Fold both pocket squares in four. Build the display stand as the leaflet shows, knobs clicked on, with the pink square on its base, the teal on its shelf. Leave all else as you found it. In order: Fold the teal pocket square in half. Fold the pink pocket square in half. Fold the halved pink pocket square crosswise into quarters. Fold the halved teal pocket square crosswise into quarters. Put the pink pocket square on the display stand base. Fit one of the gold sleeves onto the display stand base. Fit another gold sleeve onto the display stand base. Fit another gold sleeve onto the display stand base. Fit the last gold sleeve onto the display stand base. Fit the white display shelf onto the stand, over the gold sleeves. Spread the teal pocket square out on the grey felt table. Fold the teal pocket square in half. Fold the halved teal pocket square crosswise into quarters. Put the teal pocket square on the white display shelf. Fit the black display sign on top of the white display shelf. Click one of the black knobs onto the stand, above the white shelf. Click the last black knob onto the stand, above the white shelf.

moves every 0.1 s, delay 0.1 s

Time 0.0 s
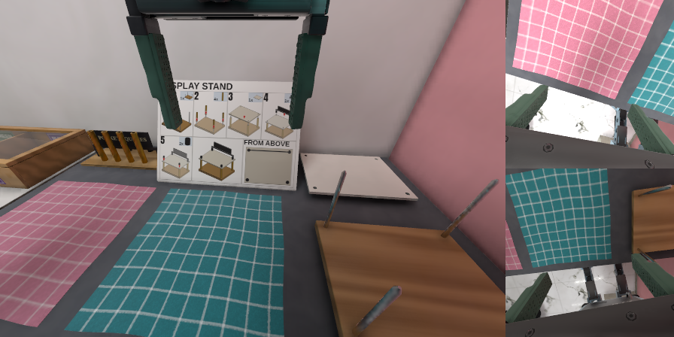C534 R495516295500600501600500500110e563493275 L393538292500600500600500500110e366502223 E500534

hold
R500498500 L500498500
R500494499e498501504 L500494500e501493498
R500489499e497500506 L500490499e502486497
R500486500e497495504 L500486499e502482497
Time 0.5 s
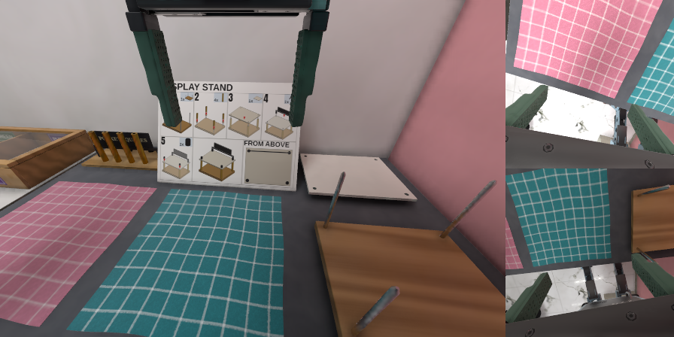C534 R495516295500600501600500500110e563495277 L393537292500600500600500500110e366503223 E500534

R500482500e497490502 L500482500e503478497
R500477499e497484499 L500477500e504474497
R500474499501500500500e497479495 L500474500501500500500e504473497
R500476500e498477494 L500475500e504475497
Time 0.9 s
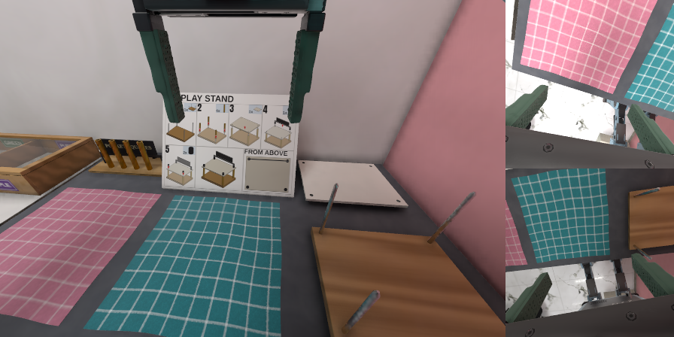C534 R495515297500600501600500500110e561499280 L393537295500600501600500500110e368502225 E500534

R500480500e498479495 L500479499e503477498
R500481501e499480496 L500480500e503478499
R500480500e499480496 L500480501e503478500
R500479500e498479495 L500479500e503478499
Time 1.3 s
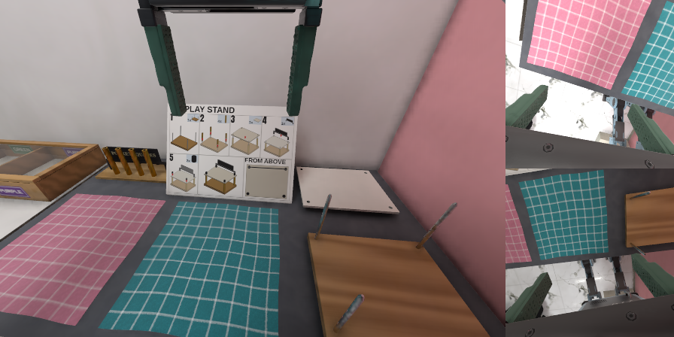C534 R495514300500600502600500500110e560498280 L393536297500600501600500500110e369500226 E500534

R500479500e499480496 L500480500e502479499
R500479499e499479496 L500480500e502479499
R500480500e499480496 L500480500e502478499
R500482500e499481497 L500481500e502479499
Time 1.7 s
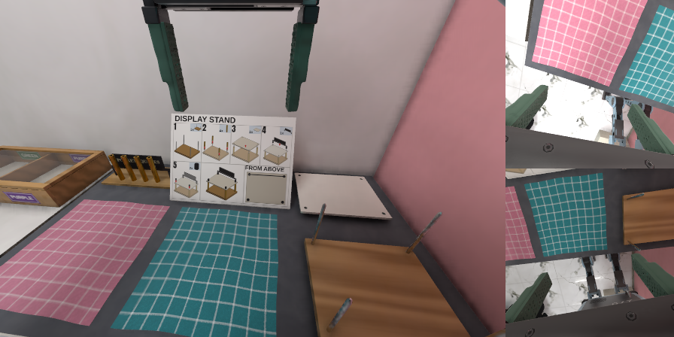C534 R495514302500600502600500500110e560498280 L393536299500600501600500500110e370499228 E500534

R500480500e499480496 L500480500e502478499
R500479500e499480496 L500480500e502478498
R500479500e499479496 L500479500e502477498
R500479500e499479496 L500479500e502477498
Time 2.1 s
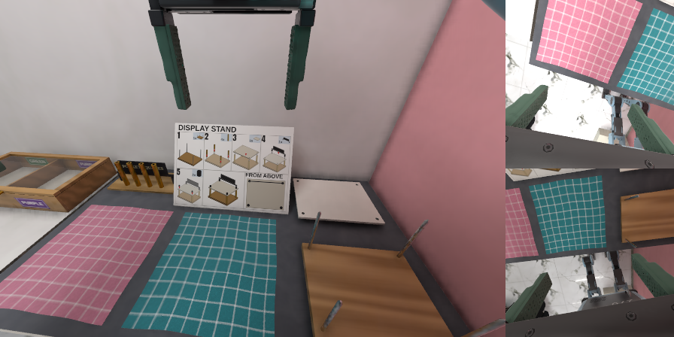C534 R495514305500600502600500500110e559498281 L393536302500600501600500500110e371499230 E500534

R500479499e499479496 L500479500e502476498
R500478499e499478495 L500478500e502476497
R500478500e498478495 L500478499e503475497
R500479500e498479495 L500479500e503475497
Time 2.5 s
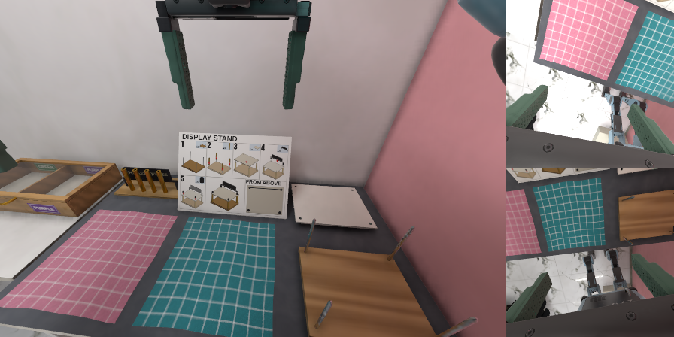C534 R495515308500600502600500500110e558499283 L393537306500600501600500500110e372499233 E500534

R500480500e498480495 L500480500e503475498
R500481500e498480495 L500480500e503476498
R499483501e498482495 L500482500e503477498
R499485501e498484496 L501485501e503477499
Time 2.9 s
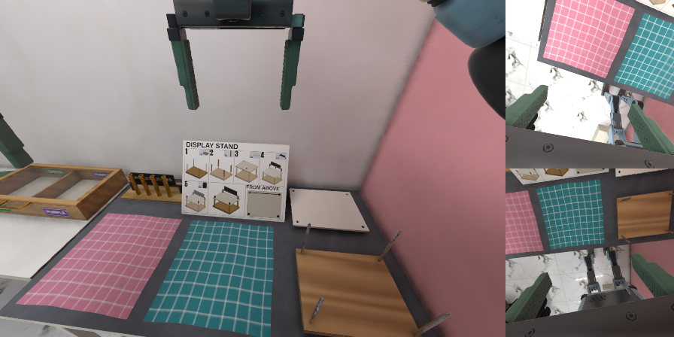C534 R495517313500600502600500500110e557500286 L393538311500600501600500500110e374498237 E500534

R500490502e500487496 L500491502e502479500
R501497503499500500500e500493498 L500497502499500500500e502488501
R500502503 L500501502
L500502501
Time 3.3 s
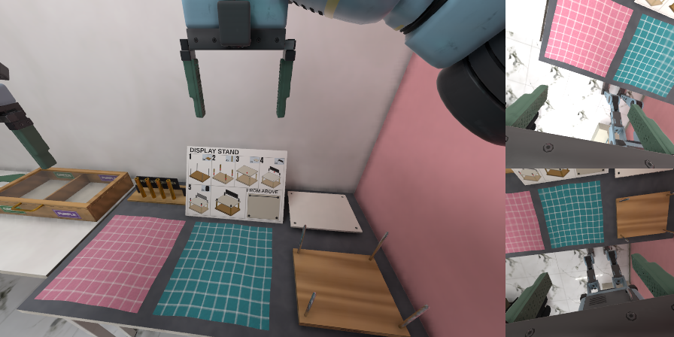C534 R495522320500600501600500500110e557502290 L393544317500600500600500500110e375498243 E500534

hold
L500497498
hold
hold
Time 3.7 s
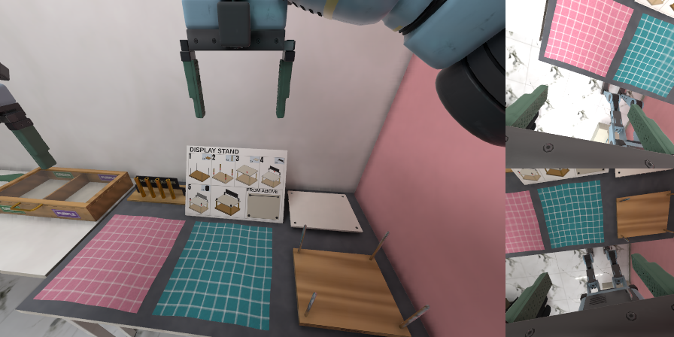C534 R495522320500600501600500500110e557503290 L393543317500600500600500500110e375498243 E500534

B500502499
B501506499
B502510498
B502514497
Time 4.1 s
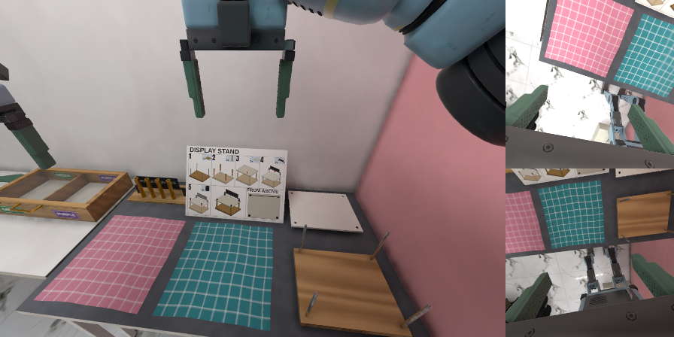C534 R495522320500600501600500500110e557503290 L393543317500600500600500500110e375498243 E500534

B502517496
B502520495
R500499499 B503523495
B504526494
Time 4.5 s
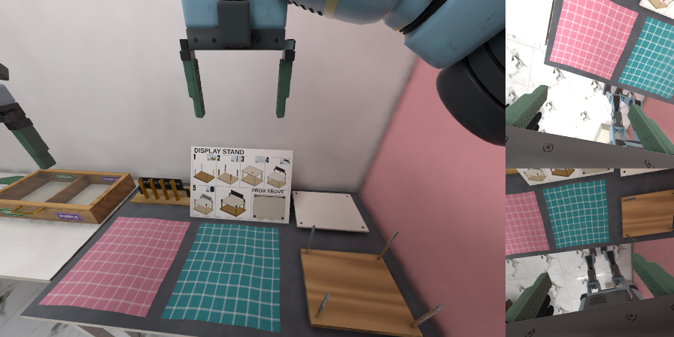C534 R495522320500600501600500500110e558503290 L393543317500600500600500500110e376498242 E500534

B504529494
B504531493
B505534493
B505535492
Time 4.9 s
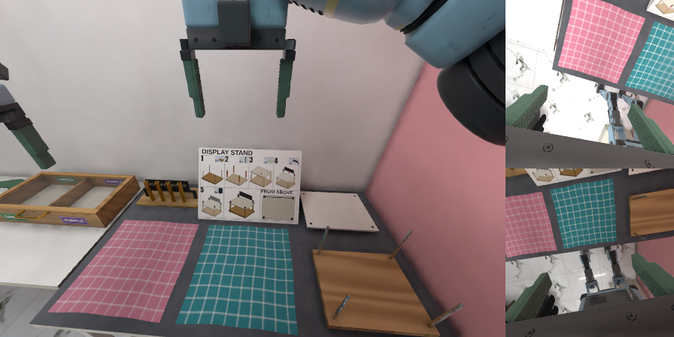C534 R495521319500600501600500500110e558503290 L393543317500600500600500500110e377498242 E500534

B505536492
B505537492
B505537492
B505538491
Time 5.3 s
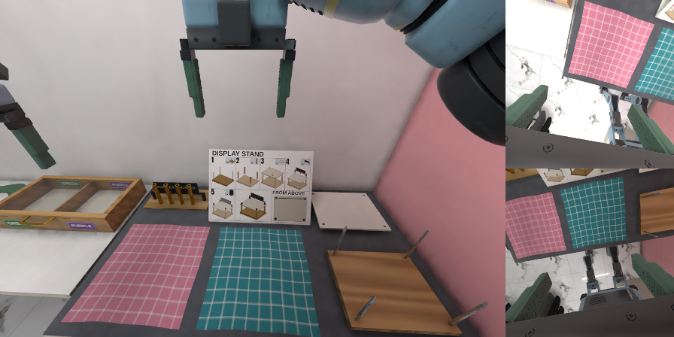C534 R495521319500600501600500500110e559503290 L393543317500600500600500500110e377498242 E500534

B505538491
B505537492
B505536492
B505535492
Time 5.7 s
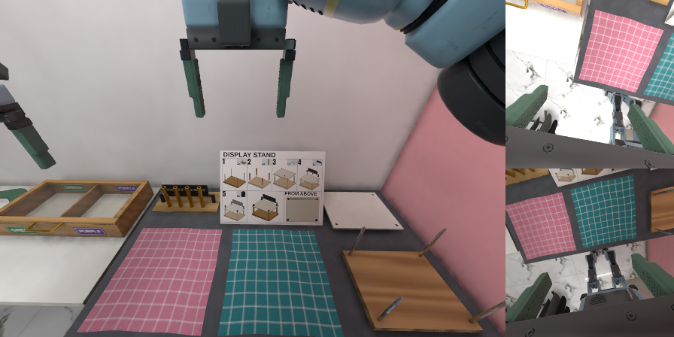C534 R495521319500600501600500500110e559503289 L393543317500600500600500500110e377498242 E500534

B505534492
B505532493
B504530493
B504527494
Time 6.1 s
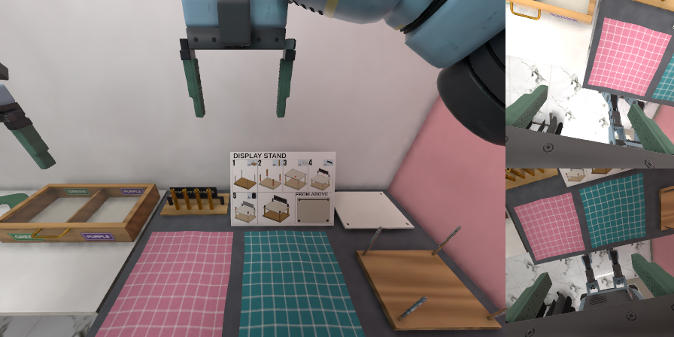C534 R495521319500600501600500500110e559503289 L393543317500600500600500500110e377498242 E500534

B503524495
B503521495
B503519496
B502515497
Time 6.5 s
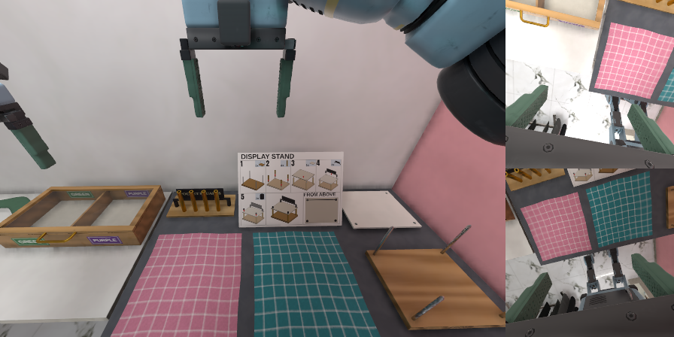C534 R495521319500600501600500500110e558503290 L393543317500600500600500500110e376498242 E500534

B501511497
B501508498
hold
hold
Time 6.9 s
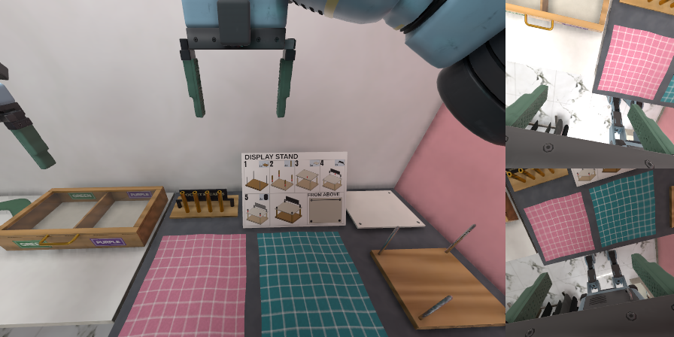C534 R495521319500600501600500500110e557503290 L393543317500600500600500500110e375498243 E500534

hold
hold
hold
hold
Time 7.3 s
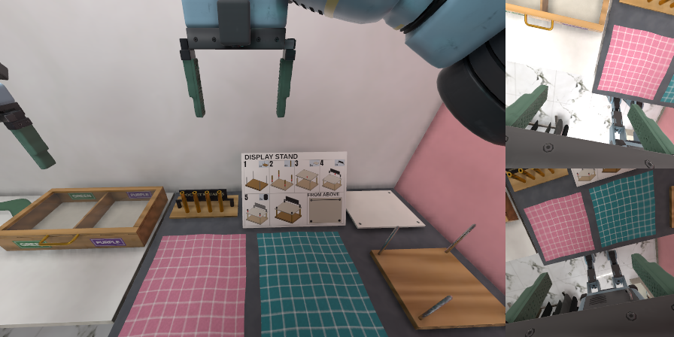C534 R495521319500600501600500500110e557503290 L393543317500600500600500500110e375498243 E500534

hold
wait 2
E504508
E514529
E526552
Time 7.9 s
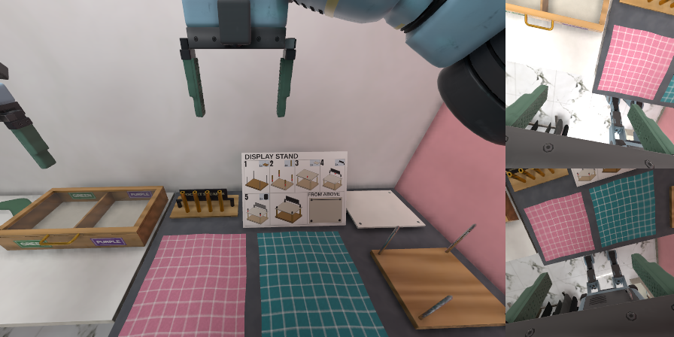C534 R496521320500600501600500500110e557502289 L394543317500600500600500500110e375498243 E500534

E532563
E526551
hold
hold
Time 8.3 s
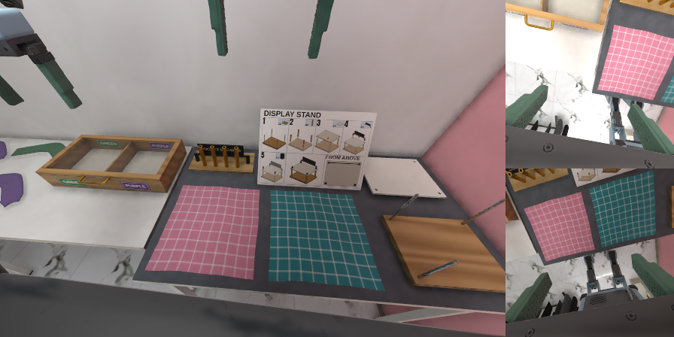C547 R506516322500600501599500488110e564498285 L405538331500600500599500488110e378493260 E507547

hold
hold
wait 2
R501501499 L500502499500500500495
R506509497500497500500e512499499 L498514495500503500500
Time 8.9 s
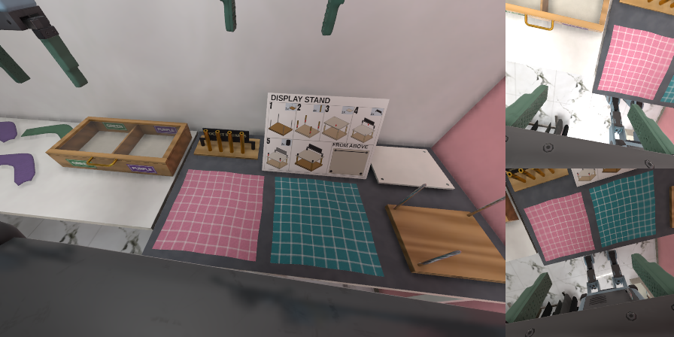C550 R508516322500600501599500486110e565497284 L407537334500600500599500486110e378492263 E508550

R511518494499493500495e522500498 L495529489500506500493
R517525490499490499500e529501497 L492542484500509500500
R520530488499488499497e533500494 L491550481500511500492
R522533487499488499500e534499491 L490554480500512500500
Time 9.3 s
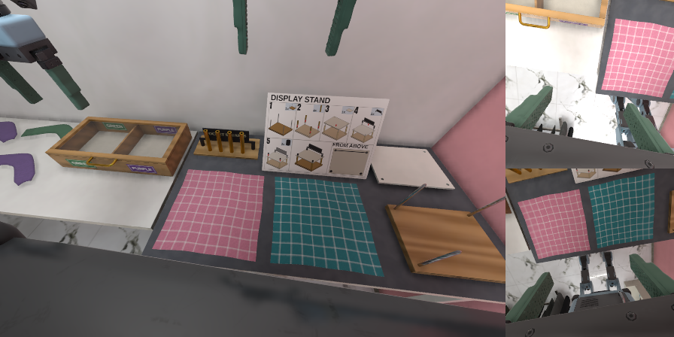C550 R513523319501600500600499495105e574497283 L405549330500600500598500478098e372498260 E508550

R522533487498488499496e531503493 L490554480500512500493
R522533487498487499500e529512498 L491555480500512500500
R521532488499488499497e527515499 L491553481500511500492
R516525491499491499500 L493540485499508500500
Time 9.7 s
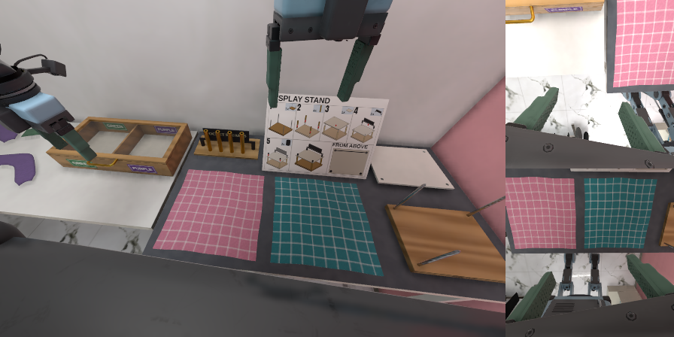C550 R523538314502600499599498515098e588499281 L401573321500600501592500460083e361516255 E508550

R511515494499494499500 L496525490500506500500
R509512495499495499500 L496520492500504500500
R508512496499495500500 L496520492500504500500e494554497
R507512496499496500500 L497519493500504500500e499566499
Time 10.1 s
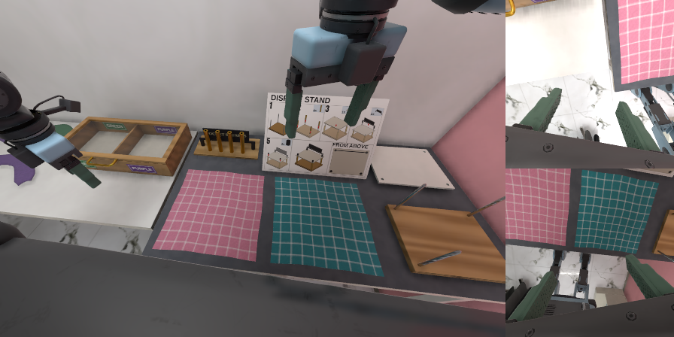C550 R528546310504600498597497526095e595504280 L399587316500600501587500451075e356533252 E508550

R511517494499494499497 L496528491500506500493e503567493
R518527491499490499500 L492543485500509501500e507565482
R522531488499488499500 L494552480500512501492e509556473
R522532487499488499497 L500553479500513500500e504527471
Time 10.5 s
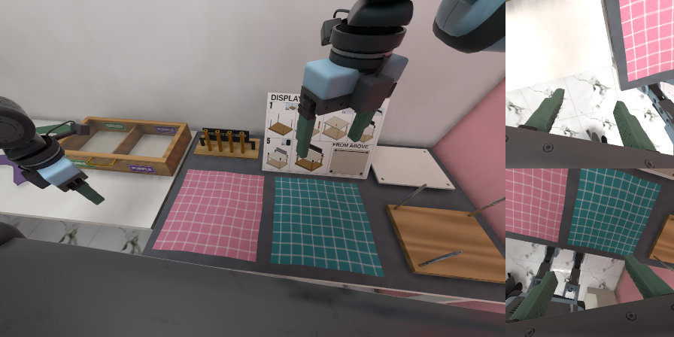C550 R534555307505600497593497536092e601509279 L397601311501600500582500443068e357563247 E508550

R522534487499488499493 L514548480500514500500e500506482
R522534488498487499500 L533535483500515501500e499497502
R521532489498488499497 L544522487500514500500e501497517
R519528490499490499500 L545512491500511500500e508514521
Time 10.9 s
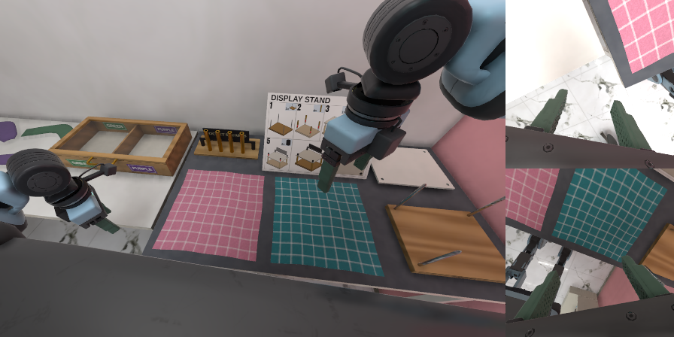C550 R543570302507600496584496554085e611517277 L403621303500600500568500426060e358570241 E508550

R517526490499490499497 L544507493500509500497e517533522
R518528490499489499500 L549506493500510499500e526544525
R521531489499489499497 L554507492499512499500e534547528
R523533488498488499500 L558507492500513500500e539543531
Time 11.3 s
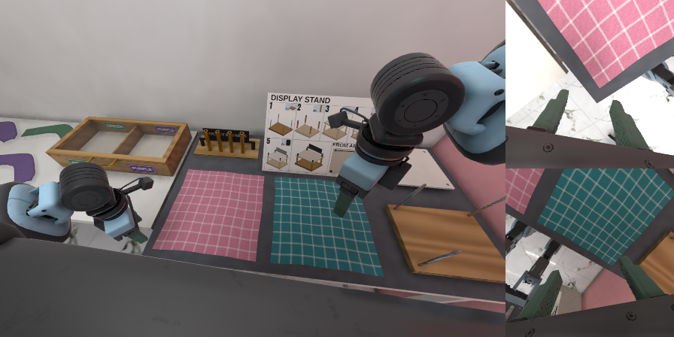C550 R551582297509599496574496567079e618525273 L424626299500600500555500416057e365582250 E508550

R523533488498487499496 L559507492500512500500e537528537
R522534488499488498500 L558507491499512500500e534513544
R522534488499488498497 L557507491499513500500e534505547
R522534488499487499500 L557508491499513499500e538500547
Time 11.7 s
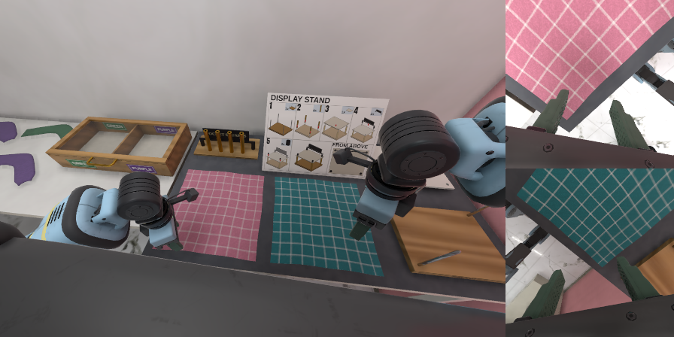C550 R561597292512599495560496580072e626533267 L450629296500600500538500407057e381595267 E508550

R523534487499487499497 L559508491499512499500e542496547
R522533487499488499500 L558508491500512499500e546491546
R522534488498488499497 L558508491500513499500e550487544
R522533488498487499500 L557508492499513500500e554490534
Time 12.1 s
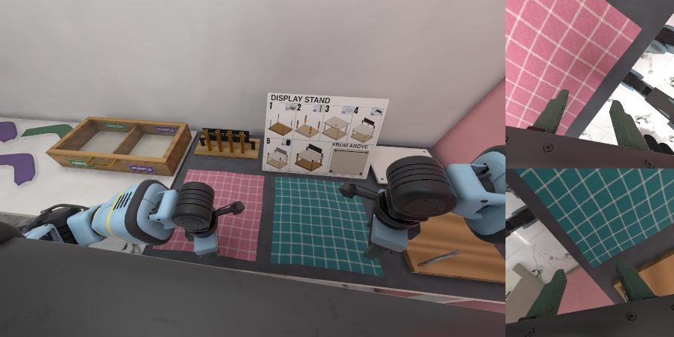C550 R571612286515599496544497590066e632541259 L476632292500600501519501402057e400594288 E508550

R522533488499487499496 L558507492499512500500e558491527
R522533488499488499500 L558507491499512499500e558496518
R522534488499488498500 L557508491500513499500
R519528490499490499500 L549506493500511499500
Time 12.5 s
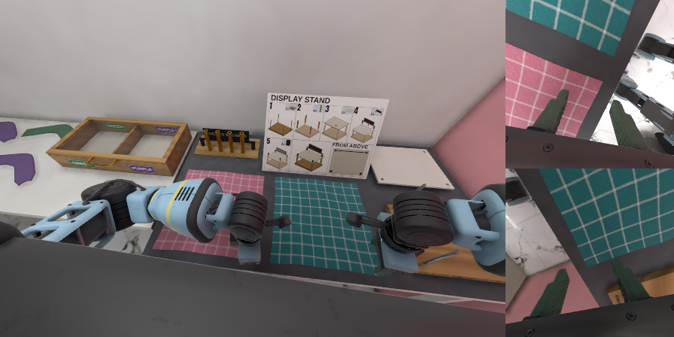C550 R581627280517599496525499597059e636547251 L501635289499600500500500400057e425590300 E508550

R513520492499492500500 L536504495500508499500
R507511496 L519502498
R502504499500499499500 L506501499500501500500
hold
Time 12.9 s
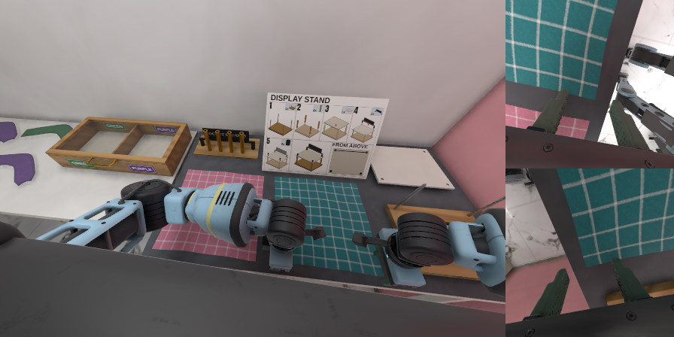C550 R587637277518598497513500599059e638550245 L517637286500600500487500401057e441591301 E508550

hold
R500500500500500500473 L500500501500500499475
R501506501 L502507501
R502514502 L504515501500500500500
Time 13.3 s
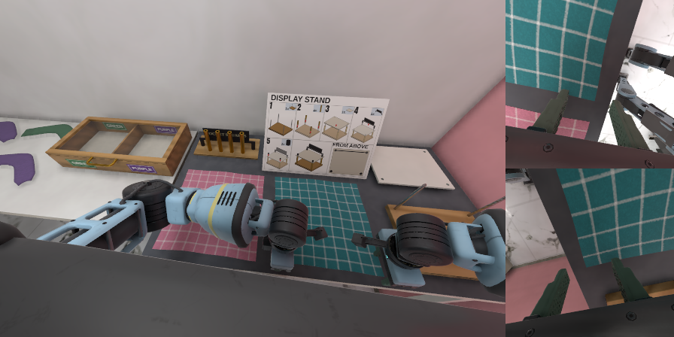C550 R587637277519598497513500599052e638550246 L518637286500600500487500401050e442591301 E508550

R502518501 L504518501
R501517501 L504516501
R501513501 L502513500
R501509500 L500510499
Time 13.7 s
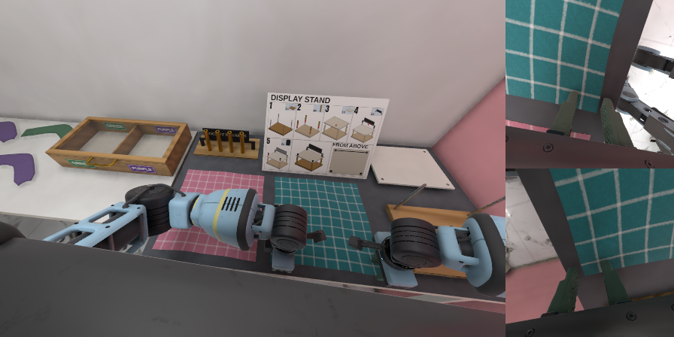C550 R588644277519598497513500599032e637553247 L519644287500600500487500401032e443593299 E508550

R500506499 L500506500
R500504500 L500506500
R501503500
hold
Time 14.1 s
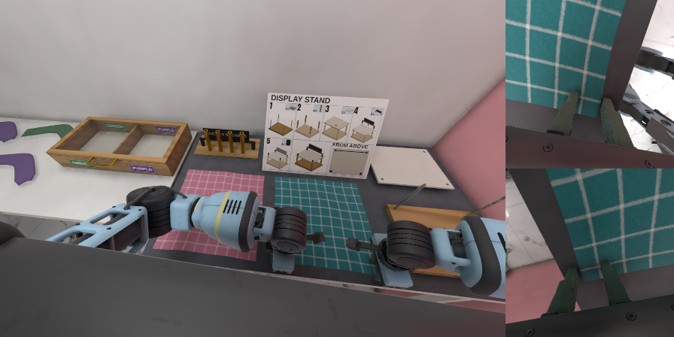C550 R588646278519598498513500599032e637555248 L520646287500600501487501401032e443594299 E508550

hold
R501503501500500500494 L500505500499500500490
R501503502 L500504502499500500490
R501502503499500501490 L500503502498500500490
R501502503 L500502502
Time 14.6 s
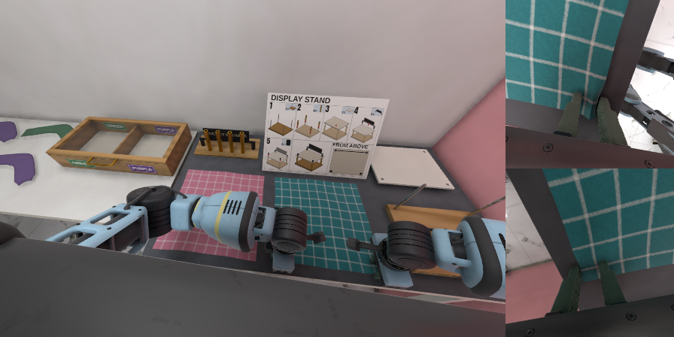C550 R588646278519598499513499599026e637555248 L520646288500600501487501401022e443594299 E508550

R501502503499500500492 L500502503499500500491
R501502504 L500502504499500500491
R501502503500500500497 L500502503499500500497
R501502505 L500502504
